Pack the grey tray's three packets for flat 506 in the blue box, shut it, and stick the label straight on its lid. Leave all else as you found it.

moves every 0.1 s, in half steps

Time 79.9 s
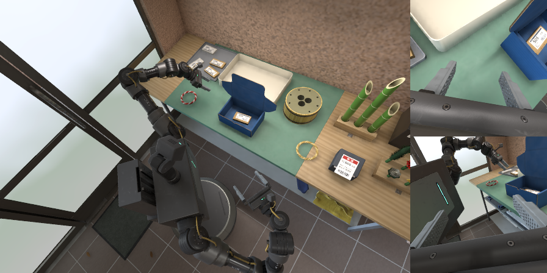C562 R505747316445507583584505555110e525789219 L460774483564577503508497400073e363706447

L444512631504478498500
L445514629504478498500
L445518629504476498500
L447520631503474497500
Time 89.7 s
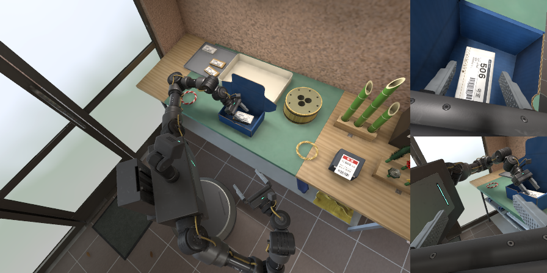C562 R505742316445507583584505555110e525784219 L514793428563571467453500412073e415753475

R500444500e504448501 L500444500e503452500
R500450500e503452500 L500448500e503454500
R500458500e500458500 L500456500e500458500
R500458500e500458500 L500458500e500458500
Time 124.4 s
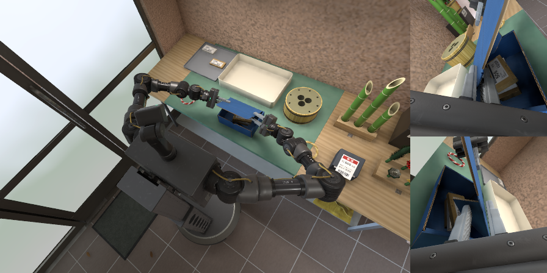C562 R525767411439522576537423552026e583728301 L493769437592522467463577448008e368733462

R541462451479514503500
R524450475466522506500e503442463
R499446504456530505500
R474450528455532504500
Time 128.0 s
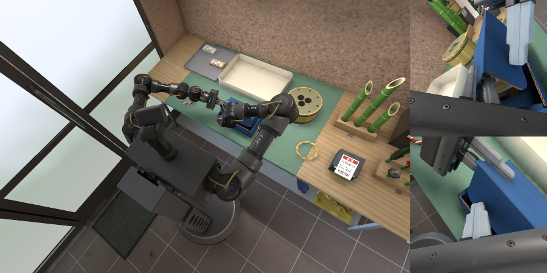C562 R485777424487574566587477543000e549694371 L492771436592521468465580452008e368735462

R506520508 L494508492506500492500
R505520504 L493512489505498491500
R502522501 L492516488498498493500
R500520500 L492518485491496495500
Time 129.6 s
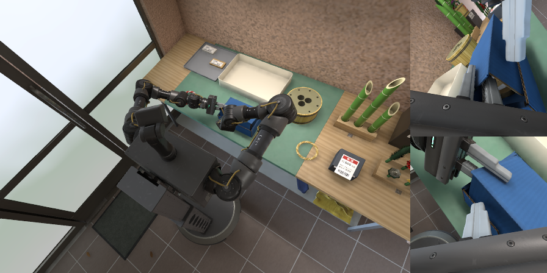C562 R483779421487574566587477543000e548697372 L491776434595513473474582449013e366743460

R526440494e519440466
R539434497e532438451
R547436500
R554458504
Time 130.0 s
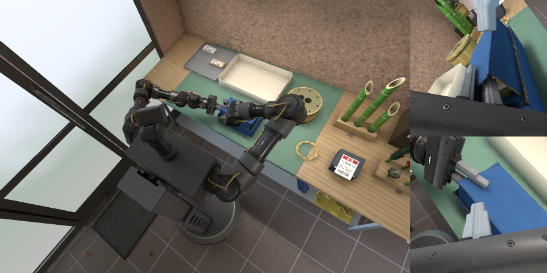C562 R491766420487574566587477543000e553686364 L491776433595513473474582449013e366743460

R559484511
R559510514
R554524514
R533528507
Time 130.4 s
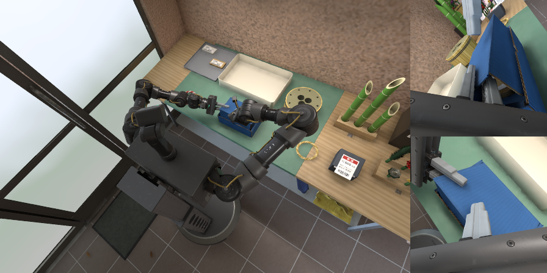C562 R502768423487574566587477543000e563691354 L491776433595513473474582449013e366743460

R511522499
R498512496
hold
hold
hold
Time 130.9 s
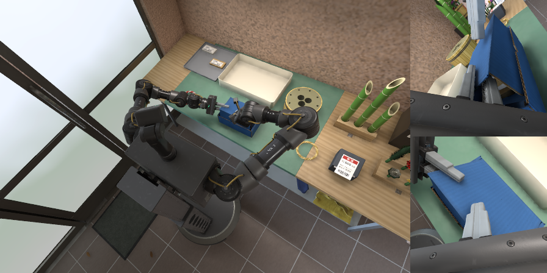C562 R503770422487574566587477543000e565694353 L491776433595513473474582449013e366743460

L500500500500500500500
hold
hold
R500500500
L500500500500500500500
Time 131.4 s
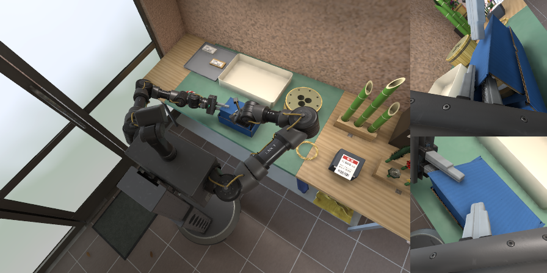C562 R503770422487574566587477543000e565694353 L491776433595513473474583450013e366743460

hold
hold
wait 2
L500500500497500500516
hold
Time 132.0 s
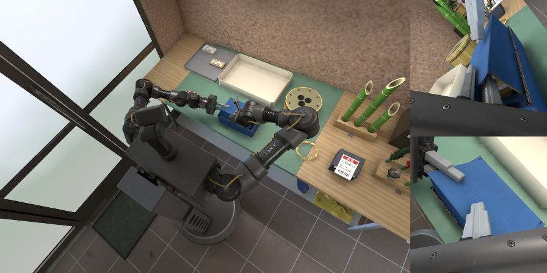C562 R503770422487574566587477543000e565694353 L491776433595514472474583451012e366742460

hold
hold
L492500501494500500500
L478504505492500501500
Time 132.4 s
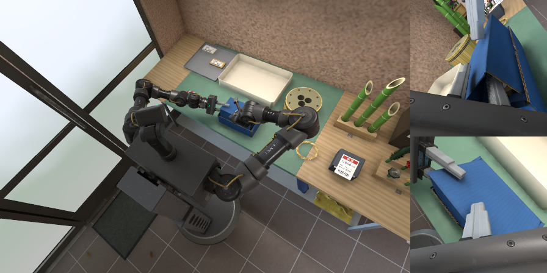C562 R503770422487574566587477543000e565694353 L491776433595514472473582450028e366742460

L457502511492500501500
L442496516494500500500
L429488521
L422482523
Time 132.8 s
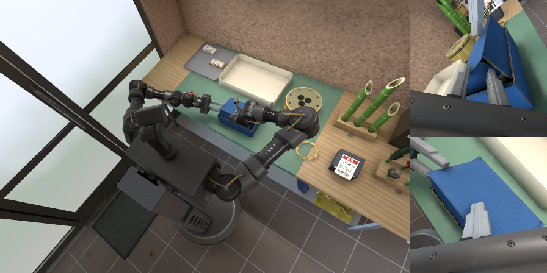C562 R503770422487574566587477543000e565694353 L481776436595513472473580446028e355740458

L427478521
L440472518501500498500
L461476512
L482486506503500500500
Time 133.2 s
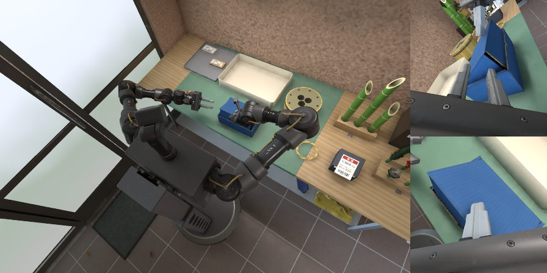C562 R503770422487574566587477543000e565694353 L468771440595513472474580446028e343735455

hold
hold
hold
R500502497
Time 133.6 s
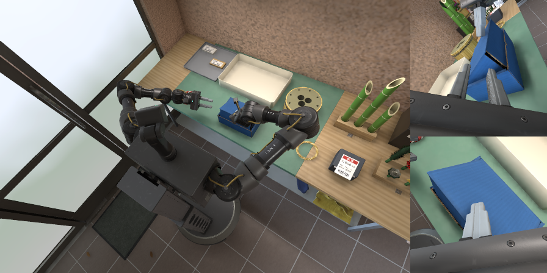C562 R503770422487574566587477543000e565694353 L467770440595513472473580447028e342735455

R500506494
R499508492500498500500
R498510490
R498510490
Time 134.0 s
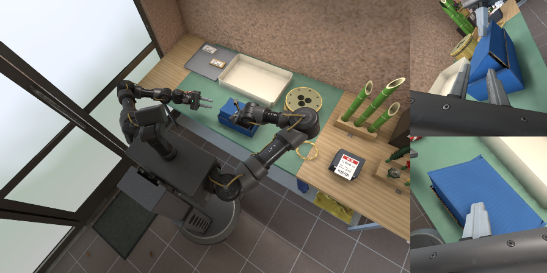C562 R502772421487574566587477543000e565695353 L467770440595513472473580447028e342735455

R498512493
R498512496
R498512496
R498512496
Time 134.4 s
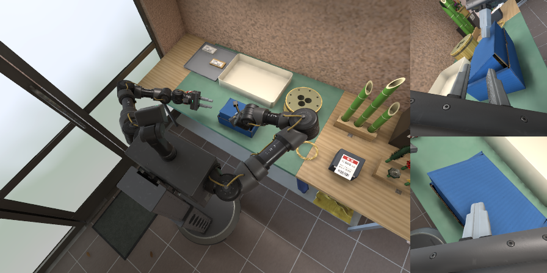C562 R502774420487574566587477543000e566697353 L466770440595513472473580447028e342735455

R498512496
R498512496
R498512496
R498512496
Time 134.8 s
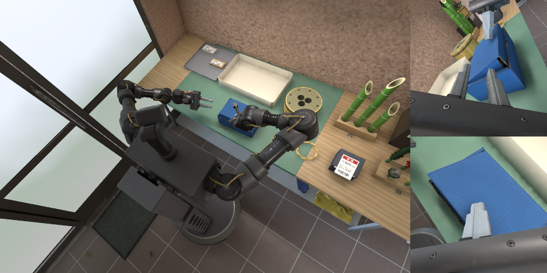C562 R501776419487574566587477543000e566699354 L467770440595513472473580447028e342735455

R498512496
R498512496
R498512496
R498512496
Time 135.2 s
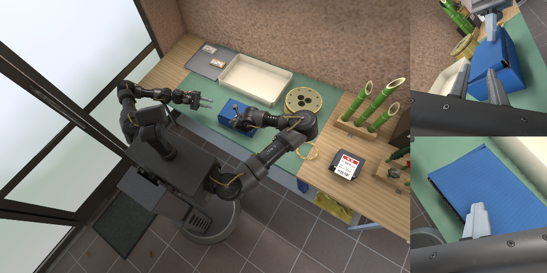C562 R501779419487574566587477543000e566702354 L467770440595513472473580447028e342735455

R498512496
R498512496
R500514497
R500514497
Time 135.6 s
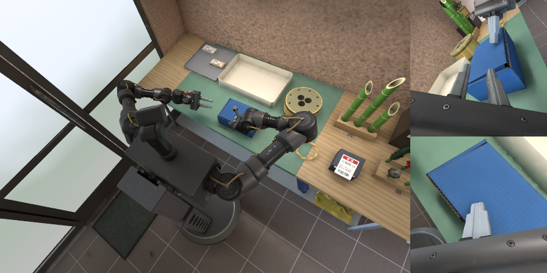C562 R501782418487574566587477543000e566704354 L467770440595513472473580447028e342735455

R498512499
R498512499
R498512499
R498512499
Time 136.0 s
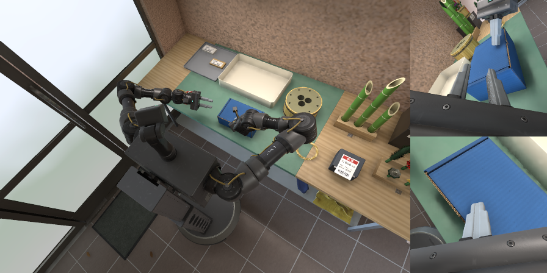C562 R501784418487574566587477543000e566707354 L467770440595513472473580447028e342735455

R500512500
R500512500
R500512500
R500500500500500500500
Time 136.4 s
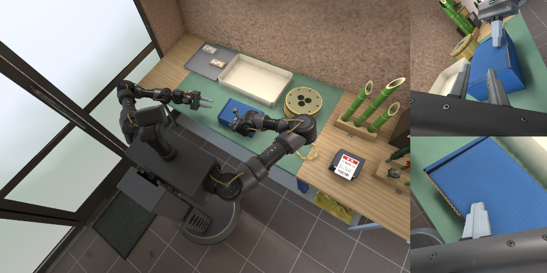C562 R501785418487573567587476543000e567709354 L466770440595513472473581447028e342735455

hold
hold
hold
hold
hold
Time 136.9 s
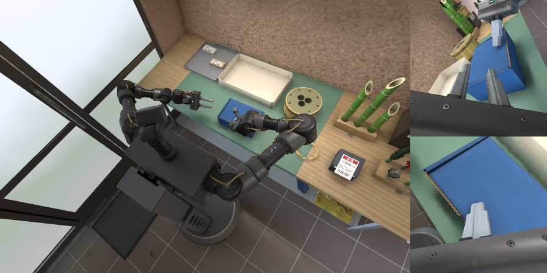C562 R501785418487574566587477543000e567709354 L467770440595513472473580447028e342735455

R514478493497500503500
R530452483499502507530
R555436466501508511500
R578438448503512515500
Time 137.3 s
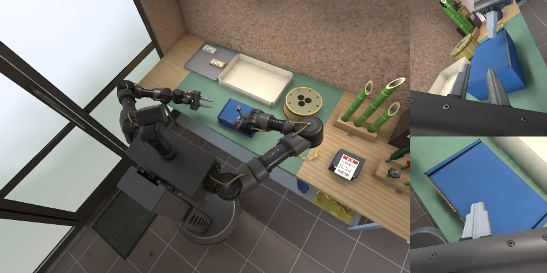C562 R506777415485573566589481541004e572703345 L466770440595513472473580447028e342735455

R594446439503514518500e564492342
R601452434504514520500e554500325
R600458432504514517500
R598458431502514513500
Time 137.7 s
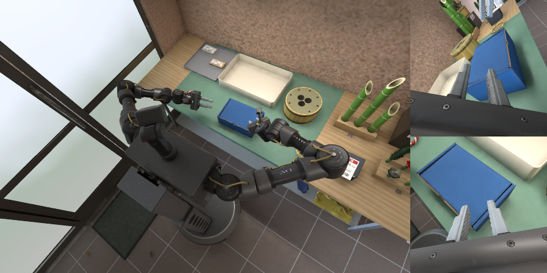C562 R524768404483570569594490533030e583703312 L467770440595513472473580447028e342735455

R598458428502512510500
R597460423502514507500
R594462417503516505500
R590462413505516504500
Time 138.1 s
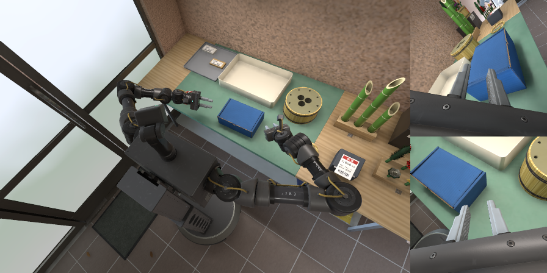C562 R546759386486567573597496522030e582706280 L467770440595513472473580447028e342735455

R586462408507518504500
R583462405507522504500
R579462401509524502500
R574462400507524501500e435552395
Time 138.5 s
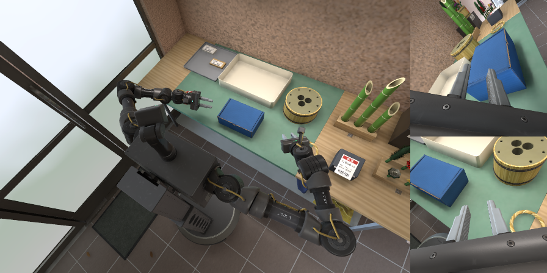C562 R563751367495563578600498508030e572714252 L467770440595513472473580447028e342735455

R573464399508524499500e433558406
R571462398508526499500e431558418
R571462395507528498500e432554429
R570462394507528498500e437550444
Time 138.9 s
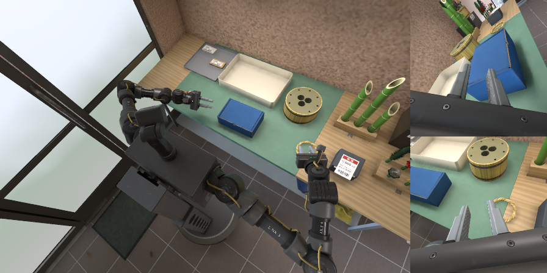C562 R577743346510558581599497490030e557726234 L467770440595513472473580447028e342735455

R570462394507528498500
R568460392507530498500
R568460392508532499500
R565462395510534498500e444504460
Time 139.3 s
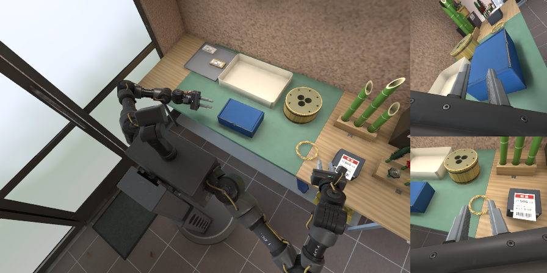C562 R591735324526553581595498470030e546733225 L467770440595513472473580447028e342735455

R555468410508530499500
R544474430506524500500
R528482461503514500500
R513494485
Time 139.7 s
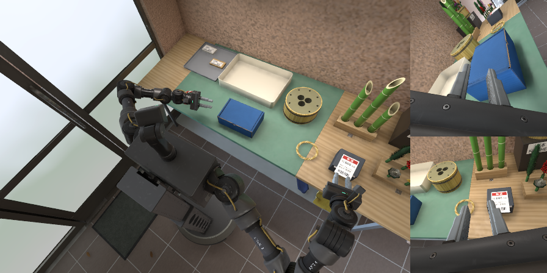C562 R600730309540549578589500455030e539733220 L467770440595513472473580447028e342735455

hold
hold
hold
R510518506504504511504
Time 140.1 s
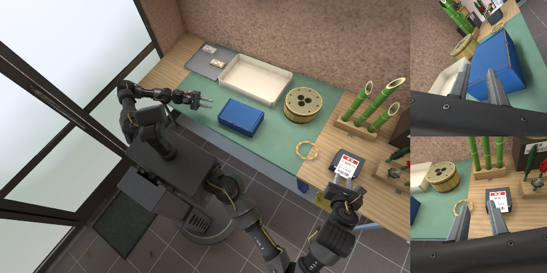C562 R600730309540549577589499454030e539732220 L467770440595513472473580447028e342735455

R524540512510508525500
R543570518514510536500e515516513
R554592520517512541500e521520518
R560608522518514544500e524518521
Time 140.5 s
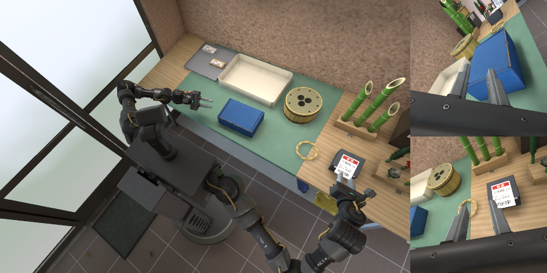C562 R609745313533551580582527449034e541735223 L467770440595513472473580447028e342735455

R560610522515516544500e527514523
R558610521515516544500e533512529
R555604518513516543500e538510532
R548588515512514539500
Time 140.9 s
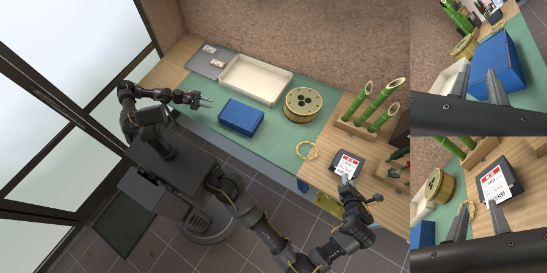C562 R620767317525552582564555446034e548737228 L467770440595513472473580447028e342735455

R535568511510514532500
R519536506506508518500
R504512501502504507500
hold
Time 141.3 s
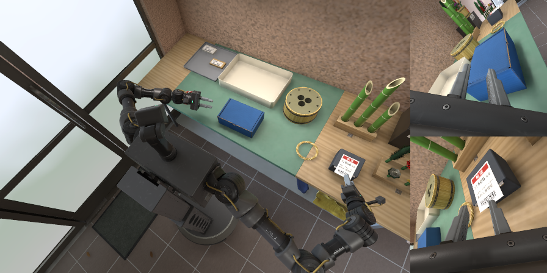C562 R624773318523552583554564445034e552737232 L467770440595513472473580447028e342735455

hold
hold
R502502501502502504500
R500506500505506512500
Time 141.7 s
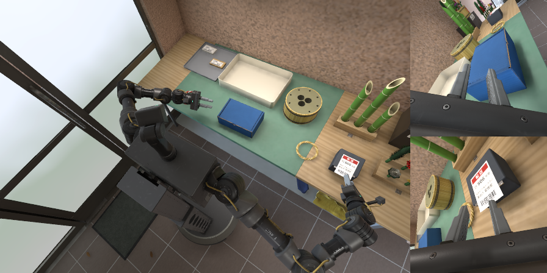C562 R624774318523551583552565445034e552737231 L467770440595513472473580447028e342735455

R499512502510512522500
R500518500514516530500
R500520500516520537500e496528507
R500520500517520541500
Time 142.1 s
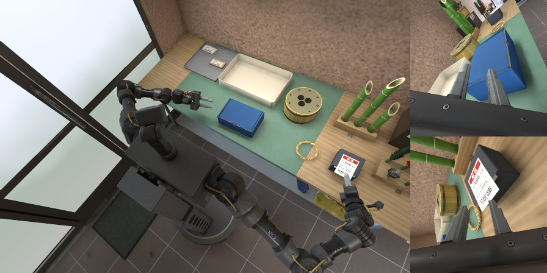C562 R624777318522548585530580447034e551741232 L467770440595513472473580447028e342735455

R499522502517522541500
R500522500517522541500
R500522500517522541500
R502522501517520541500
